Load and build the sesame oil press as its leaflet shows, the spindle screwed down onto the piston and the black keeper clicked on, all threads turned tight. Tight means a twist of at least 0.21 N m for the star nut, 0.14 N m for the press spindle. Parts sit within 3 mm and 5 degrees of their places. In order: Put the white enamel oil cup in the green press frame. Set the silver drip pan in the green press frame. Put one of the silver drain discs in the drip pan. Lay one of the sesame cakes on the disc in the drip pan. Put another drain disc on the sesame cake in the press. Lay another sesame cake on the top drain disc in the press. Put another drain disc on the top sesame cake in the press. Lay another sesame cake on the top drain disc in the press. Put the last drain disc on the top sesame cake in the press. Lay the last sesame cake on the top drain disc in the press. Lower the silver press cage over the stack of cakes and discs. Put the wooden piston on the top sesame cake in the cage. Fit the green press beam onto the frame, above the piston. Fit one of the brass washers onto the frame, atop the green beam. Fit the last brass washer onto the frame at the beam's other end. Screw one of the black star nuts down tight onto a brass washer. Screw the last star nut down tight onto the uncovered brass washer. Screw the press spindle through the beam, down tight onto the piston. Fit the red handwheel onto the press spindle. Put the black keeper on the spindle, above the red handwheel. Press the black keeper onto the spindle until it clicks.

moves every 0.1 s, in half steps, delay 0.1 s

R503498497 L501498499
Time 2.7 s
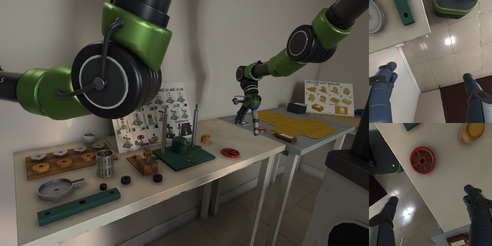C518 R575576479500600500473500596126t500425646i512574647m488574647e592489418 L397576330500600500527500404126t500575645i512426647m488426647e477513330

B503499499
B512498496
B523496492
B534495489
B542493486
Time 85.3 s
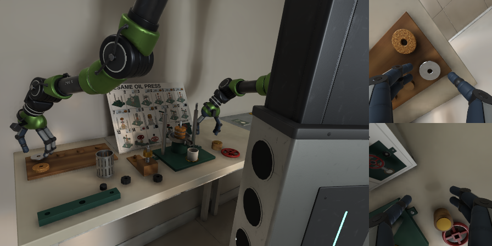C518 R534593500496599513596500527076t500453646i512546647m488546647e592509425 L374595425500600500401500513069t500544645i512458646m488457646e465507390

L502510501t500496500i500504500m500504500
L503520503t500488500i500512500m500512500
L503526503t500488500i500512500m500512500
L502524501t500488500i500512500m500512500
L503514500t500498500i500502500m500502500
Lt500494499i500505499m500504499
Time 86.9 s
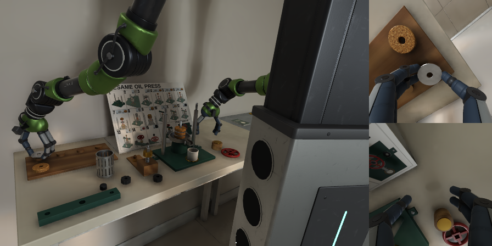C518 R534593500496599513596500527076t500453646i512546647m488546647e592509425 L374597426500600500401500513040t500529645i512471646m488471646e464507390

L593434535
L609440544
L618446546
L620452547
L621456548
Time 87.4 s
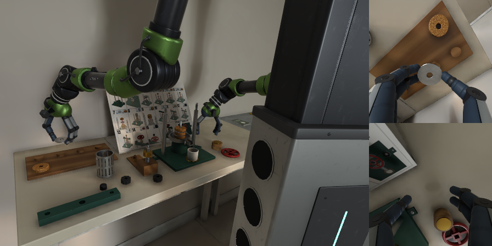C518 R534593500496599513596500527076t500453646i512546647m488546647e592509425 L394584434499600500401499513040t500528645i512471646m488471646e482514385

L621458548
L623458549
L623458549
L623458549
L623458549
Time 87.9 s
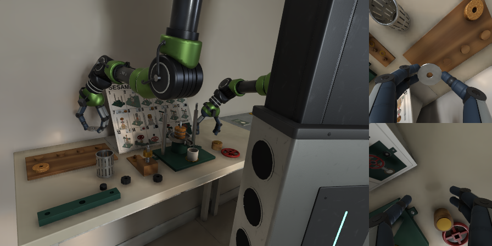C518 R534593500496599513596500527076t500453646i512546647m488546647e592508425 L420576445499600500401499513040t500528645i512471646m488471646e495516379

L621458548
L621458548
L622458547
L625458546
L624458545
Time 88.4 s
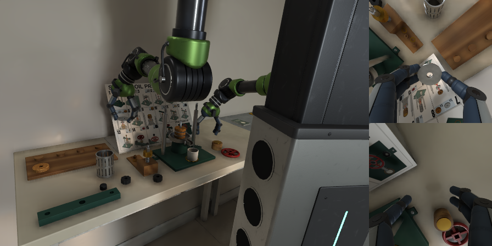C518 R534593500496599513596500527076t500453646i512546647m488546647e592508425 L446567455499600500401499513040t500528645i512471646m488471646e501517375

L626460542
L629466539
L631472536
L633482527
L634492520
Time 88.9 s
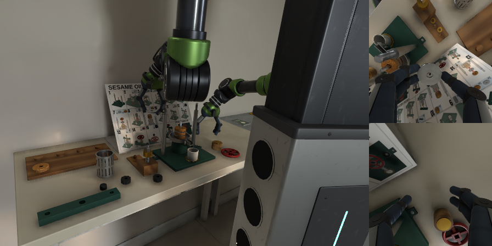C518 R534593500496599513596500527076t500453646i512546647m488546647e592508425 L473560464499600500401499513040t500528645i512471646m488471646e501517376

L631510507
L623524498
L596534494
L566536492
L534528494
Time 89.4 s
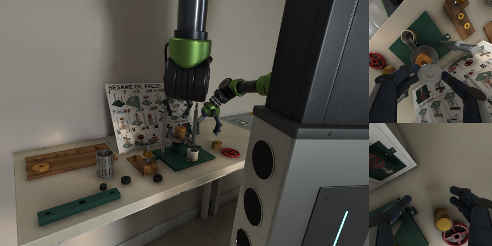C518 R534593500496599513596500527076t500453646i512546647m488546647e592508425 L497563465499600500401499513040t500528645i512471646m488471646e502517378

hold
L504504498
hold
hold
L500508497
L501518496
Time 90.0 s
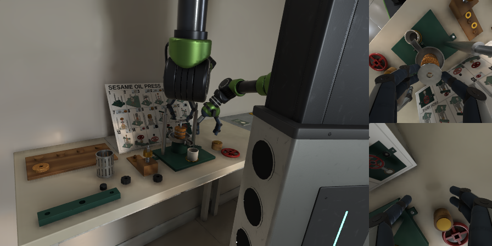C518 R534593500496599513596500527076t500453646i512546647m488546647e592508425 L500566465500600500401500513040t500528645i512471646m488471646e503517377

L501528496498500499500
L500534497
L500538497
L500536497
L501524498
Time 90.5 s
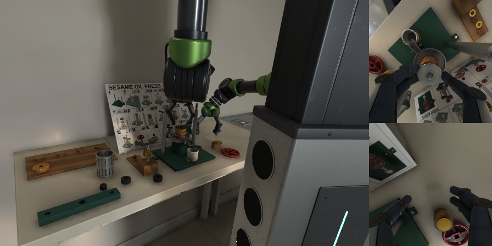C518 R534593500496599513596500527076t500453646i512546647m488546647e592508425 L500573464501600499401501513040t500528645i512471646m488471646e503517377

hold
L501502498
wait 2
L501500498t500497499i500503499m500503499
Lt500501500i500501500m500501500
L501500498t500502500i500498500m500498500
L501496498t500502500i500497500m500497500
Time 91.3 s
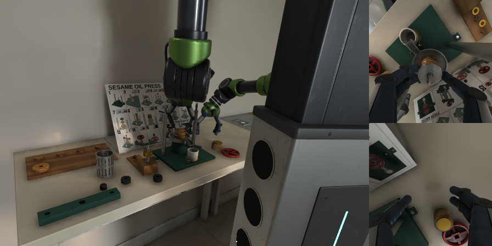C518 R534593500496599513596500527076t500453646i512546647m488546647e592508425 L500575465501600500401501513042t500530645i512471646m488471646e503517377

L501482498t500503500i500496500m500495500
L497462497t500508500i500492500m500492500
L476442501t500512500i500489500m500489500
L449430502500498500500i500490500
L417432504t500507500m500494500
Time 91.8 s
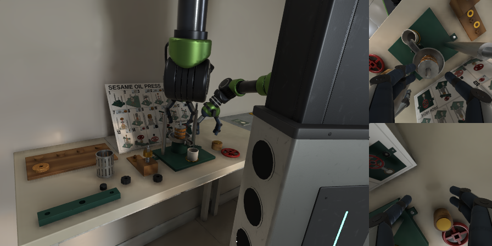C518 R534593500496599513596500527076t500453646i512546647m488546647e592508425 L498569465501600500401501513061t500540645i512461647m488461646e502517377

L393442500499496502500t500503500
L377458495499496502500
L369472485499496502500
L368490474499496502500
L370504463499496502500
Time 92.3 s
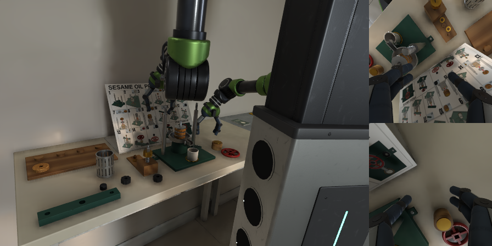C518 R534593500496599513596500527076t500453646i512546647m488546647e592508425 L475559464501600499401501510069t500544645i512457646m488458646e501516378

L376520449500496500500
L382530439500496500500
L388540431500496500500
L392546426499496502500
L396548425499496502500
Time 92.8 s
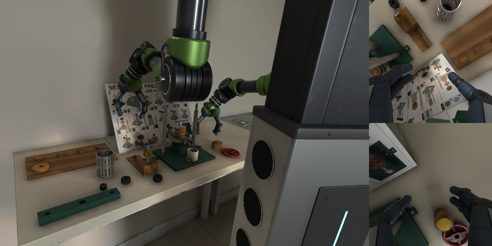C518 R534593500496599513596500527076t500453646i512546647m488546647e592509425 L448564453502600498400502507069t500544645i512457646m488458646e501517375

L397548423500496503500
L399550422502496501500
L399548422502496501500
L399548422502496501500
L397546420500496503500
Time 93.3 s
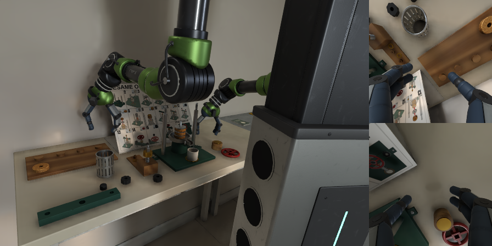C518 R534593500496599513596500527076t500453646i512546647m488546647e592508425 L426575437502600499400503504069t500544645i512457646m488458646e501517373

L396544422500496503500
L395544423500496503500
L396544425502496504500
L396546425502496504500
L399548427500496503500
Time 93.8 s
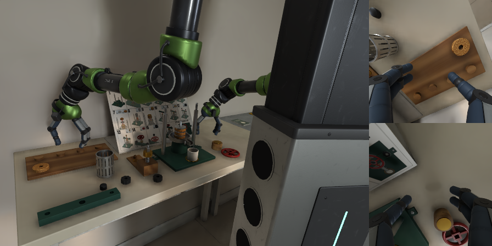C518 R534593500496599513596500527076t500453646i512546647m488546647e592508425 L403585421502600500400502502069t500544645i512457646m488458646e495516377

L405548432500496503500
L427546447
L450540464
L475526480
hold
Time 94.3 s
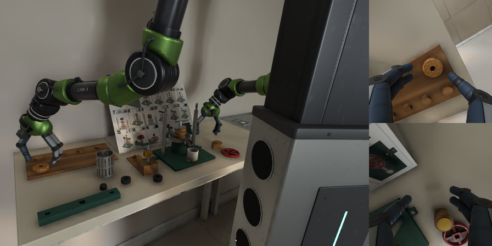C518 R534593500496599513596500527076t500453646i512546647m488546647e592508425 L386595410501600500400501499069t500544645i512457646m488458646e482514380

hold
hold
hold
hold
L502508501t500491500i500509500m500509500
L500518503t500488500i500512500m500512500
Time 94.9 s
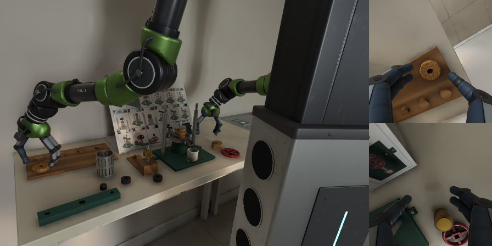C518 R534593500496599513596500527076t500453646i512546647m488546647e592508425 L386596409500600500400500499069t500544645i512457646m488458646e481514381

L502526504t500488500i500512500m500512500
L502524501m500507500
L503516500i500503500m500503500
Lt500497500i500503500m500503500
Li500502500m500501500
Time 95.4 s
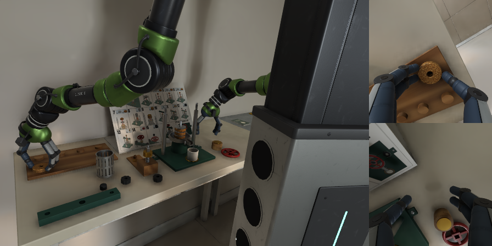C518 R534593500496599513596500527076t500453646i512546647m488546647e592508425 L386600410500600500400500499044t500531646i512469647m488470646e479513381

Lt500495499i500504499m500504499
Lt500494498i500504499
Li500505499m500504499
L501498498t500495499
L501494498
L504478501
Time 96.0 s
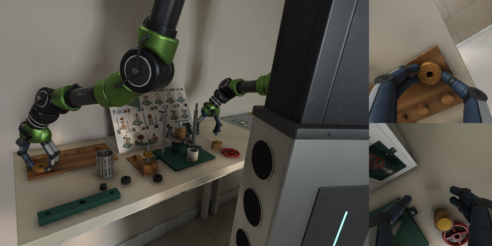C518 R534593500496599513596500527076t500453646i512546647m488546647e592508425 L386600410500600500400500499041t500529645i512471646m488472646e479513381

L513460506
L539440522500502503500
L568430538
L594430552
L605434561500504500500
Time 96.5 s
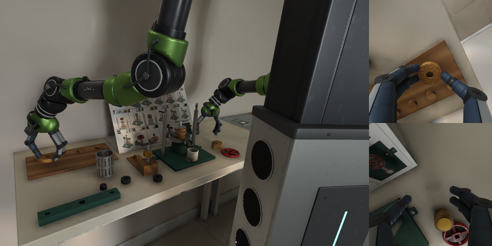C518 R534593500496599513596500527076t500453646i512546647m488546647e592508425 L393591414499600500400499500041t500529645i512471646m488472646e486515380

L613442567
L613446570501504498500
L615448571501504498500
L615450571501504498500
L614450573501504498500
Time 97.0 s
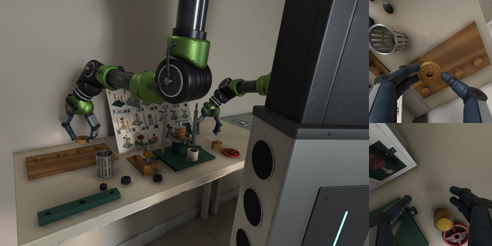C518 R534593500496599513596500527076t500453646i512546647m488546647e592508425 L416579429499600500400499503041t500529645i512471646m488472646e500517374

L614450576501504498500
L613450577501506498500
L613452577
L613452577501504498500
L614454579501504498500
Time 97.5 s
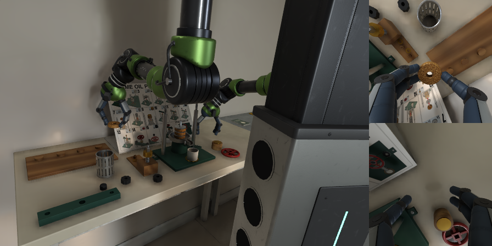C518 R534593500496599513596500527076t500453646i512546647m488546647e592508425 L440569445499600500400499506041t500529645i512471646m488472646e504517370

L617454576501504498500
L619458572500506497500
L624464566
L629470560498504499500
L635480547498504499500
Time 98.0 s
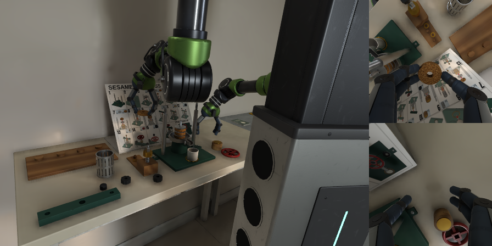C518 R534593500496599513596500527076t500453646i512546647m488546647e592508425 L465560460499600500400499509041t500529645i512471646m488472646e502517374

L639492532500504500500
L639508517500504497500
L632520503500504497500
L608528495
L576532493
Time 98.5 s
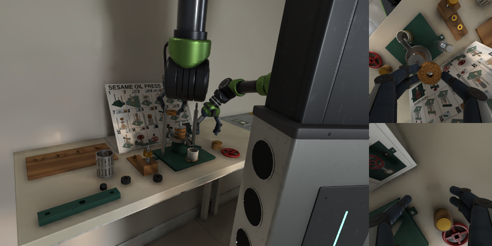C518 R534593500496599513596500527076t500453646i512546647m488546647e592509425 L493560465499600500401499512041t500529645i512471646m488472646e502516378

L542524493
hold
hold
L501500498
hold
hold
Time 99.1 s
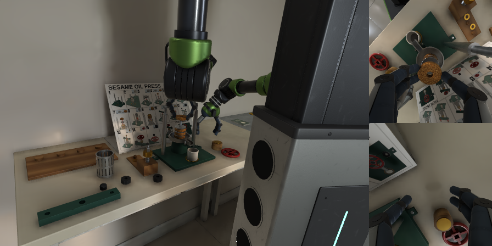C518 R534593500496599513596500527076t500453646i512546647m488546647e592508425 L500564465500600500401500512041t500529645i512471646m488472646e503516378

L498508499
L498516499503500500500
L500526497
L500530497
L500534497
L500532497
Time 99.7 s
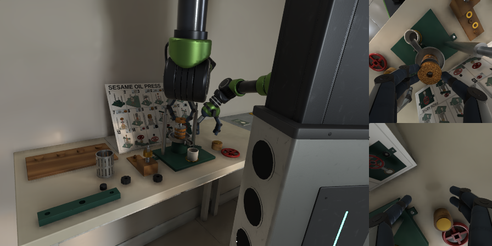C518 R534593500496599513596500527076t500453646i512546647m488546647e592508425 L500568465500600501401500512041t500529645i512471646m488472646e503517377

L500522497
L501510498
hold
hold
hold
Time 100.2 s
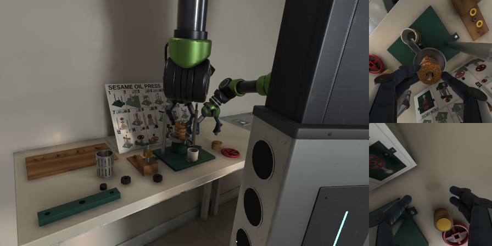C518 R534593500496599513596500527076t500453646i512546647m488546647e592508425 L500572465500600501401500512041t500529645i512471646m488472646e502517377

R505482494498500499500 Lt500498500i500502500m500502500
R511466483496498499500 L501500498t500499500i500501500m500501500
R526456459493492496500 Lt500501500i500498500m500498500
R541460435488488495500 L500498497t500503500i500497500m500497500
R552484418484484494500 L500482497t500504500i500496500m500496500
R554510415484484494500 L495462496t500508500i500492500m500492500
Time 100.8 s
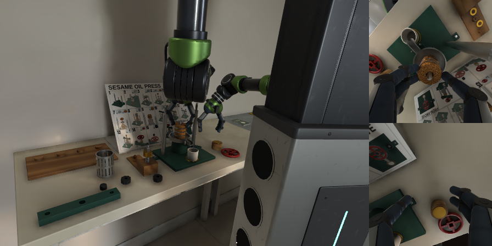C518 R537587494497599510595500530076t500453646i512546647m488546647e595511420 L500572465500600501401500512044t500531645i512469646m488470646e502517377

R542534433485486496500 L475448495500494500500t500516500i500485500m500484500
R527542458490490497500 L450444495500486500500t500517500i500484500m500483500
R512532482 L418452492500474500500
L398462488500464500500
L386476484499456502500
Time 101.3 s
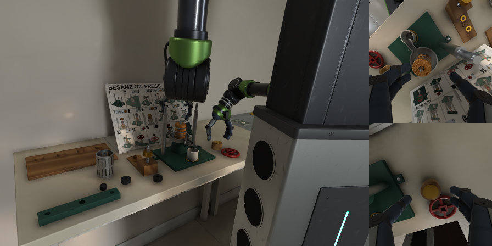C518 R546592482500600500592500539076t500453646i512546647m488546647e599513414 L493563464500600501400500506079t500549645i512452647m488453646e502517377

L387486477499452502500
L392500465499452502500
L399512453500452500500
L411524435500452500500
L423530421499452502500
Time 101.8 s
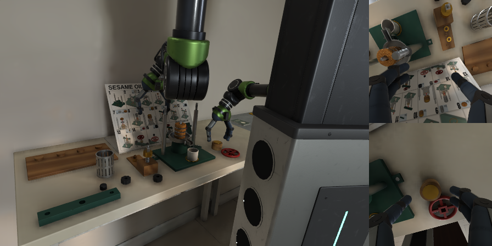C518 R546593482500600500592500539076t500453646i512546647m488546647e599513414 L469561459501600500404501472083t500551645i512450647m488451646e501516379

L432534410499452502500
L438534405499452502500
L444534402499452502500
L445534400499452502500
L448536400499452502500
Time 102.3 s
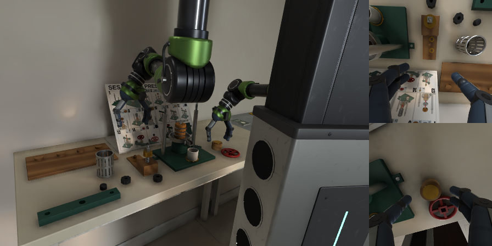C518 R545593482500600500592500539076t500453646i512546647m488546647e599513414 L454568441501600501420501440083t500551645i512450647m488451646e502517372

L448538400499454502500
L451540402499456502500
L453542406499460502500
L463542425500472503500
L475540446499484502500
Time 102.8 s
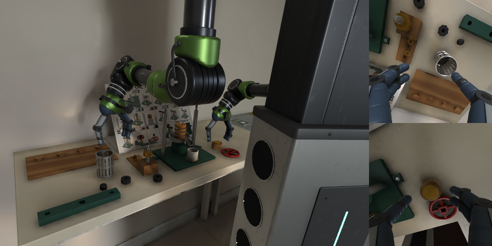C518 R545593482500600500592500539076t500453646i512546647m488546647e599513414 L443577420501600500444501417083t500551645i512450647m488451646e507516367

L487526469
hold
hold
hold
hold
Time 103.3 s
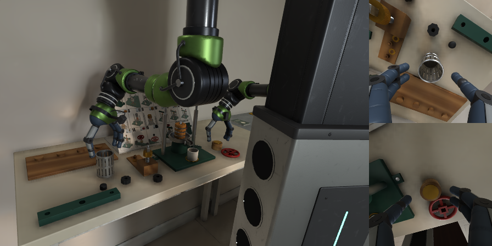C518 R545593482500600500592500539076t500453646i512546647m488546647e599513414 L439582413500600500450500413083t500551645i512450647m488451646e508516367

L498512499t500491500i500509500m500509500
L496526499502498501500t500487500i500512500m500513500
L496536499t500487500i500512500m500513500
L498534499t500488500i500512500m500512500
L500522497500500500500t500498500i500502500m500502500
Lt500494500i500504500m500504500
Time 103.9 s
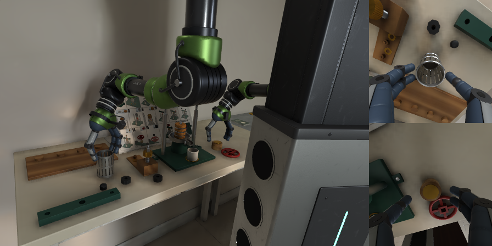C518 R545593482500600500592500539076t500453646i512546647m488546647e599513414 L439587413500600500451500413056t500537645i512463647m488464646e507516367

L503502497t500491498i500506499m500506499
Lt500490498i500508499m500508499
Lt500489498i500510499m500510499
hold
L501498498
L501494498t500489498
L503476503
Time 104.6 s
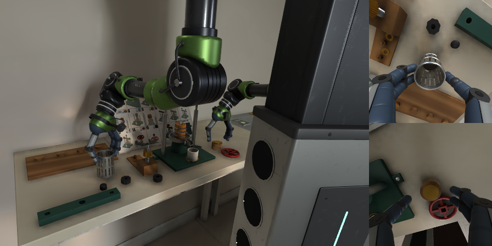C518 R545593482500600500592500539076t500453646i512546647m488546647e599513414 L439588413500600500450500413050t500534645i512466647m488467646e507516368

L506456508500504500500
L518432525500514500500
L530416543500524500500
L540412559500536500500
L545414568500544500500
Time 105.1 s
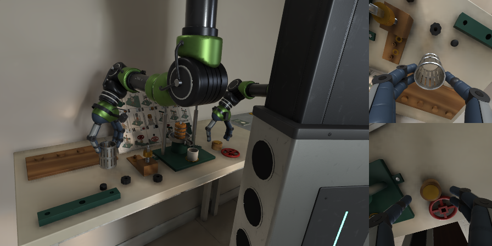C518 R545593482500600500592500539076t500453646i512546647m488546647e599513414 L441579416500600500445500416050t500534645i512466647m488467647e508516366

L547422572500548500500
L548424574500550500500
L551428573501550498500
L554430573501550498500
L554432573501550498500
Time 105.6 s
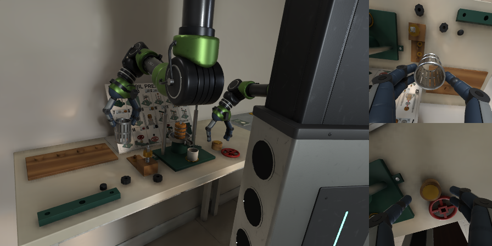C518 R545593482500600500592500539076t500453646i512546647m488546647e599513414 L450562432499600500420499440050t500534645i512466647m488467647e505516367

L555434574500550500500
L558436574500550500500
L561438574500550500500
L565440572501550498500
L570444569501550498500
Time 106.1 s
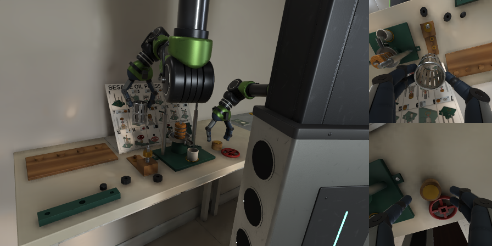C518 R545593482500600500592500539076t500453646i512546647m488546647e599513414 L462549448499600500404499473050t500534645i512466647m488467647e502517373

L579452565501550498500
L588462560501550498500
L597480549501550498500
L603498536500548500500
L608520519500546500500
